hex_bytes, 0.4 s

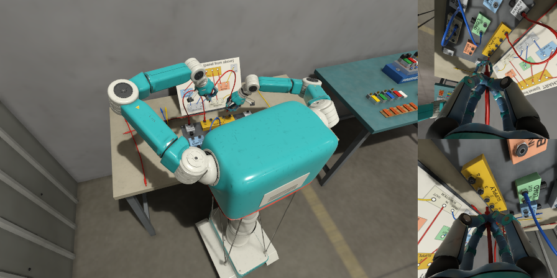R 120 926 953, -48 87 9, -73 -34 -59, 5, tips 0 -8 121, 9 0 122, 0 10 122, -9 0 122. L 9 729 829, 29 90 33, -95 30 1, 1, tips 0 2 120, 6 0 122, 0 -12 121, -12 0 121. Base. Camera 1075, 1 79 62, 100 -1 0

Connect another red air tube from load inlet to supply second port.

75F90487F91A8229EEFFF80080080080080080C8007FF7FF800800800AAEB73B9394773D8DEFFF8008008008008008008008008007FF80080D800800800
